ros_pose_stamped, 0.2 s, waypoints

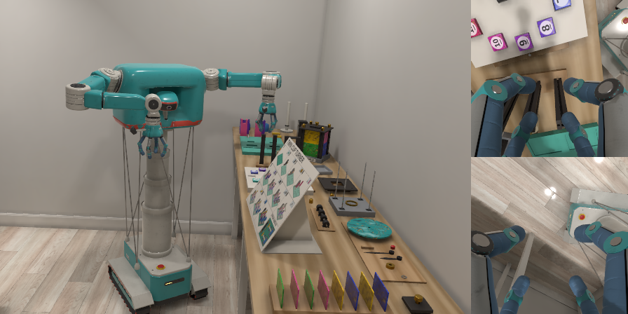R 410 -196 127, 0 0 -100, -78 62 0, 67, tips 0 -40 123, 41 0 123, 0 40 123, -40 0 123. L 471 342 207, 1 0 -100, -2 -100 0, 42, tips 0 28 123, 28 0 124, 0 -27 123, -28 0 123. Base. Camera 2077 -877 665, -80 53 -29, 53 84 6
right_pose: {position: {x: 0.4103, y: -0.1960, z: 0.1266}, orientation: {x: -0.433, y: 0.901, z: 0.001, w: 0.003}}
right_gripper: {position: 0.0667}
right_thumb: {thumb_x: 0.0000, thumb_y: -0.0403, thumb_z: 0.1232}
right_index: {index_x: 0.0408, index_y: 0.0000, index_z: 0.1231}
right_middle: {middle_x: 0.0000, middle_y: 0.0398, middle_z: 0.1226}
right_ring: {ring_x: -0.0401, ring_y: 0.0000, ring_z: 0.1229}
left_pose: {position: {x: 0.4707, y: 0.3424, z: 0.2070}, orientation: {x: -1.000, y: 0.009, z: -0.006, w: 0.001}}
left_gripper: {position: 0.0415}
left_thumb: {thumb_x: 0.0000, thumb_y: 0.0276, thumb_z: 0.1230}
left_index: {index_x: 0.0275, index_y: 0.0000, index_z: 0.1236}
left_middle: {middle_x: 0.0000, middle_y: -0.0273, middle_z: 0.1232}
left_ring: {ring_x: -0.0277, ring_y: 0.0000, ring_z: 0.1233}
base: {forward: 0.0000, left: 0.0000, turn_left: 0.000}

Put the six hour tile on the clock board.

right_pose: {position: {x: 0.4102, y: -0.1958, z: 0.1268}, orientation: {x: -0.433, y: 0.901, z: 0.001, w: 0.003}}
right_gripper: {position: 0.0670}
right_index: {index_x: 0.0402, index_y: 0.0000, index_z: 0.1234}
right_middle: {middle_x: 0.0000, middle_y: 0.0402, middle_z: 0.1226}
right_ring: {ring_x: -0.0397, ring_y: 0.0000, ring_z: 0.1229}
left_pose: {position: {x: 0.4379, y: 0.3921, z: 0.2220}, orientation: {x: -0.992, y: -0.123, z: -0.004, w: 0.001}}
left_gripper: {position: 0.0413}
left_thumb: {thumb_x: 0.0000, thumb_y: 0.0277, thumb_z: 0.1230}
left_index: {index_x: 0.0283, index_y: 0.0000, index_z: 0.1236}
left_middle: {middle_x: 0.0000, middle_y: -0.0271, middle_z: 0.1230}
left_ring: {ring_x: -0.0287, ring_y: 0.0000, ring_z: 0.1235}
base: {forward: -0.0002, left: 0.0000, turn_left: 0.000}
